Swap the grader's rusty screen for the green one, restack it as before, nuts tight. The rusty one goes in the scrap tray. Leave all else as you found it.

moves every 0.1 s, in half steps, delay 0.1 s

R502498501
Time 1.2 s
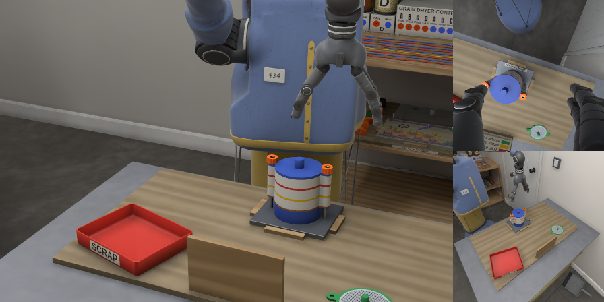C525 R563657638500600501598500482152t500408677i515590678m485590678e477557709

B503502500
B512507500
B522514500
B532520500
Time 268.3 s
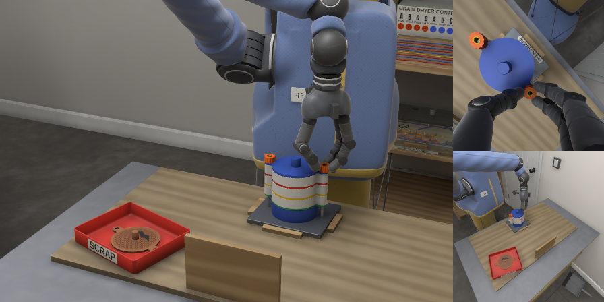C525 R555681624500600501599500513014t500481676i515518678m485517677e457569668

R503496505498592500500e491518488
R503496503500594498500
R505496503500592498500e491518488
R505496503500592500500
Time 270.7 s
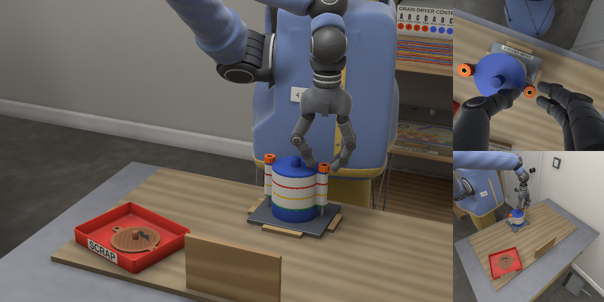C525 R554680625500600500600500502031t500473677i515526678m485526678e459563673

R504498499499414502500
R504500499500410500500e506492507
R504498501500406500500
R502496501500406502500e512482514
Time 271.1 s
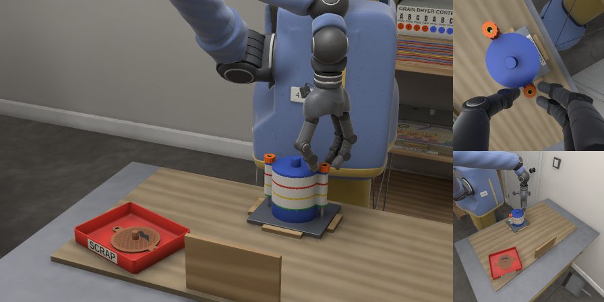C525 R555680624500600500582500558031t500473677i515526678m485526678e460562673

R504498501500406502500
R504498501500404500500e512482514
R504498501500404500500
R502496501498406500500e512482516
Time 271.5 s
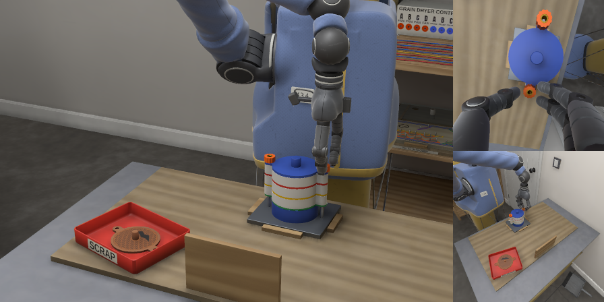C525 R555680624500600501522499597031t500473677i515526678m485526678e463558676

R505498503500408500500
R505498503500408500500e514484515
R504498501500406500500
R505498503500406500500
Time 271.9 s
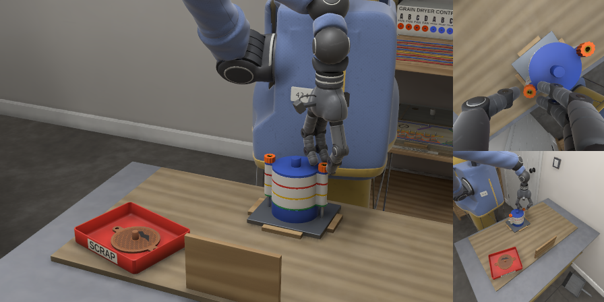C525 R556680624500600500445500583031t500473677i515526678m485526678e467553681

R503498503498404500500e516480517
R503498503498402500500
R503496505500402500500e519482518
R503498503500402502500
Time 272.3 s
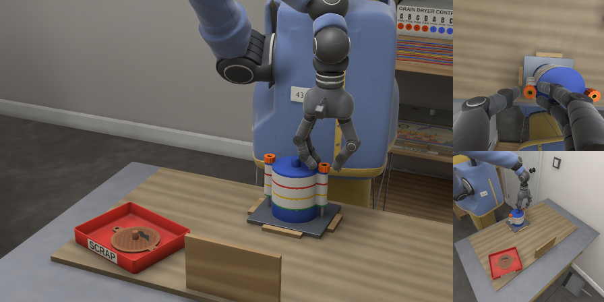C525 R556680624500600500403500524031t500473677i515526678m485526678e471548685

R503498503500402502500
R503498503500402500500e517482519
R499498504500402500500
R501496504500404500500
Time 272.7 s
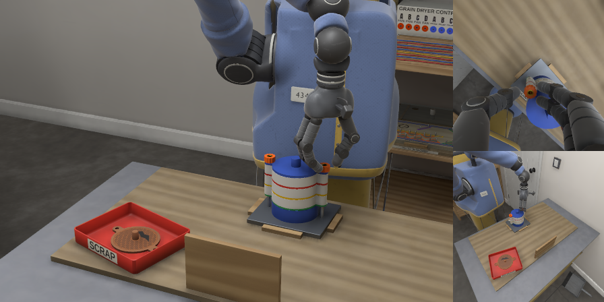C525 R556680625500600500413500451031t500473677i515526678m485526678e476543689

R500498502500406500500e519484518
R500500502500406500500
R501498504500418500500
R501502504500446500500e499504496
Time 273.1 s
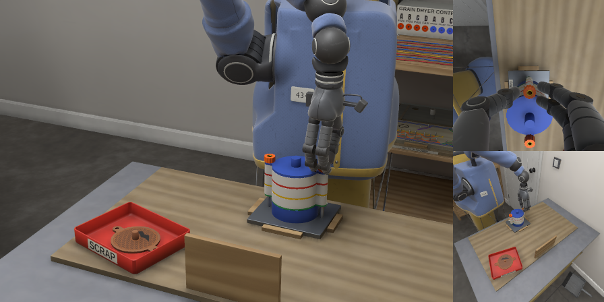C525 R556680625500600500467500406031t500473677i515526678m485526678e480540693

R500504502500472500500
hold
hold
hold
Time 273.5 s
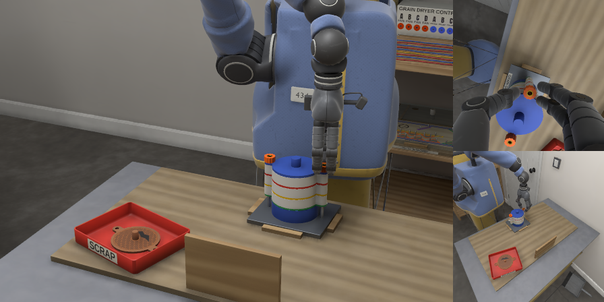C525 R555681625500600500486500401031t500473677i515526678m485526678e479541693

hold
Rt500502500i500498500m500498500
R500498502t500505500i500496500m500496500
R500498502500502502500i500496500m500496500
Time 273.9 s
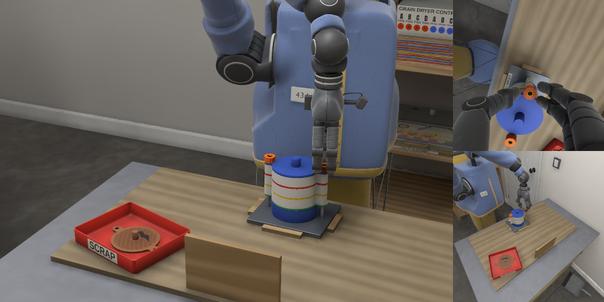C525 R555681625500600500485500401028t500475677i515524678m485525678e479541693

R500498502500506502500t500505500i500496500m500496500
R502498501500512500500t500505500i500496500m500496500
R502498501500518500500t500505500i500496500m500496500
R502498501498536500500t500500501i500496500m500496500
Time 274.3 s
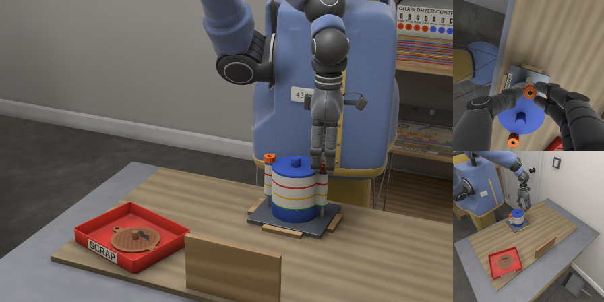C525 R555681625500600501478501402019t500480677i515520678m485520678e479541692

R504498501498558500500t500499500i500501500m500496500
R504498499500578500500i500501500m500495500
R504500499500590500500t500504498i500498499m500499499e478520478
R504500501500596500500t500511496i500493498m500496498
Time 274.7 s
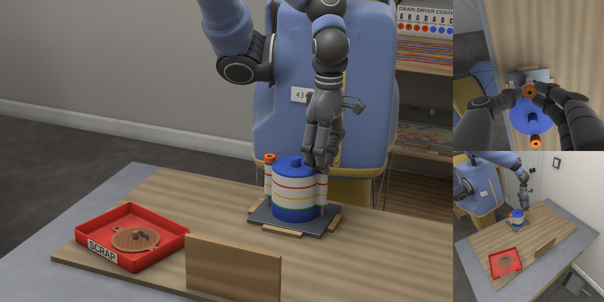C525 R555681625500600500429500430018t500478677i515520678m485517678e475545688

R504498501500600500500t500516494i500489497m500493497e478520478
R504498499500598500500t500516494i500489496m500490496
R501496498498598500500
R500496498498598500500i500489496e479520480
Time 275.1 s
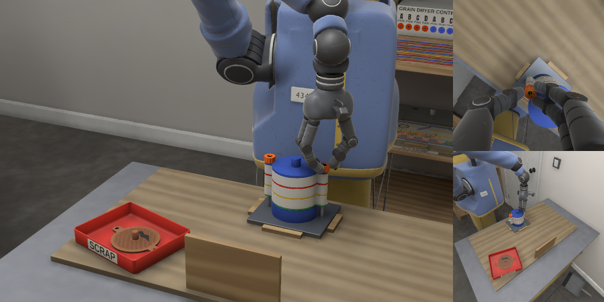C525 R556681625500600500400500497014t500481676i515518678m485517677e471549684

R500498498500598500500m500491497
R500496498500598500500e481520482
R500496498500596500500
R498496499498598500500e483520481
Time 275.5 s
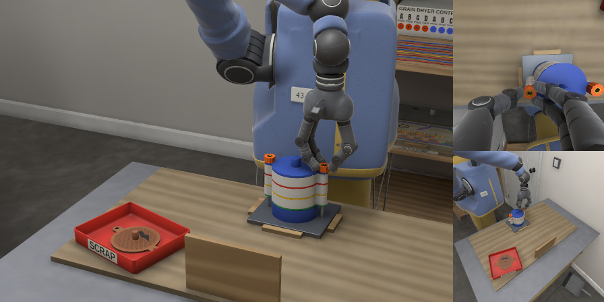C525 R556681624500600501425500566014t500481676i515518677m485516677e467554680

R498496499498598500500
R498496500500598500500e484522483
R496498501500598500500
R497496503500598500500e484520485
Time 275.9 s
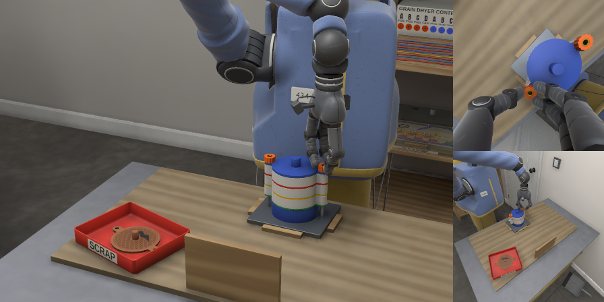C525 R555681624500600500490500599014t500481676i515518677m485517677e463558676

R497496503500598500500
R497498503500598500500e486520485
R499498502500596500500
R499496504500594500500
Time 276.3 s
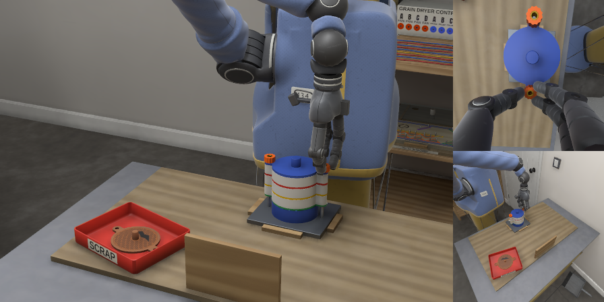C525 R555681624500600500560500580014t500481676i515518678m485517678e460562673

R499496504500594500500e488518486
R499496504500594500500
R501496506500592500500e491518488
R501498506500594500500
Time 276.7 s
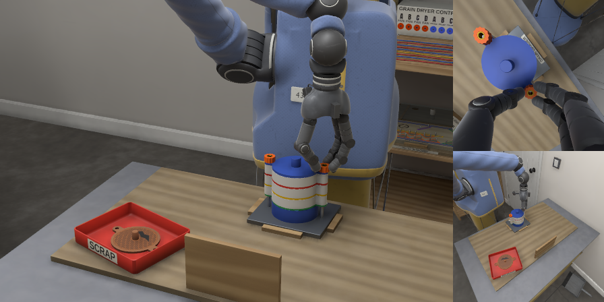C525 R554681624500600500596500530014t500482676i515519678m485517678e458565671

R501496506500592500500e492518485
R501496506500594500500
R503498505500594500500e493518487
R503496503500592500500
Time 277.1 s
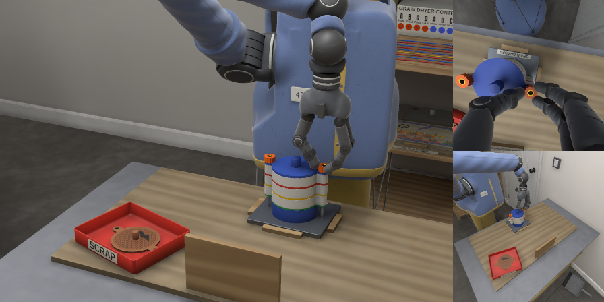C525 R554681625500600500588500452014t500482676i515519678m485518678e456570667

R505496503500594500500e493518487
R505498503500594500500
R504496501500586500500e493516489
R504496501500552498500
